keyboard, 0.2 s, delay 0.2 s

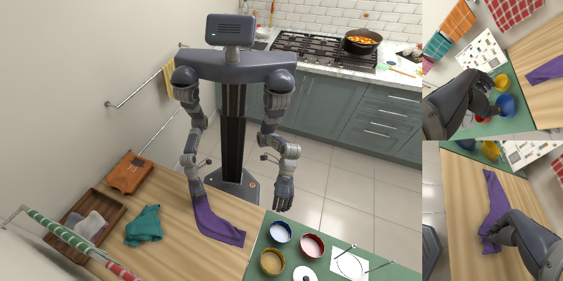R -118 1076 553, -3 100 9, 36 9 -93, 0, tips 15 39 126, 21 53 126, 5 51 127, -13 47 121, -28 49 110. L 234 896 417, -6 98 -17, 27 18 95, 47, tips 15 -16 125, 21 -78 125, 4 -78 125, -13 -78 122, -28 -80 109. Base. Camera 1899, -4 75 66, 100 6 0

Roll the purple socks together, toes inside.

R> d3 r3 s8 i4 j2 L> x1
